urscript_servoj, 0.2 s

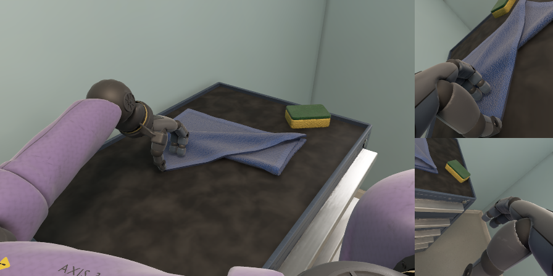R joints 124 40 -77 138 -92 100 -84, 372 -132 162, 0 0 -100, 100 0 0, 83, tips 17 -11 104, 26 92 107, 7 92 107. L joints 84 73 -72 97 95 -55 -13, 551 377 22, 7 -5 -100, -82 57 -8, 40, tips 17 -13 106, 26 -68 107, 7 -68 107. Torso joints 294. Camera -2 353 407, 84 -8 -53, -11 -99 -2
servoj([2.1595, 0.7044, -1.3508, 2.4052, -1.6047, 1.7434, -1.4598]) # right
rq_move(0) # right
set_thumb([0.017, -0.011, 0.104]) # right
set_index([0.026, 0.092, 0.107]) # right
set_middle([0.007, 0.092, 0.107]) # right
servoj([1.4671, 1.2676, -1.2495, 1.7001, 1.6650, -0.9529, -0.2327]) # left
rq_move(132) # left
set_thumb([0.017, -0.013, 0.106]) # left
set_index([0.026, -0.068, 0.107]) # left
set_middle([0.007, -0.068, 0.107]) # left
set_torso([0.294])

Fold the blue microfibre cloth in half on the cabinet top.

servoj([1.4550, 1.2671, -1.2524, 1.6981, 1.6625, -0.9390, -0.2376]) # left
rq_move(131) # left
set_thumb([0.017, -0.012, 0.106]) # left
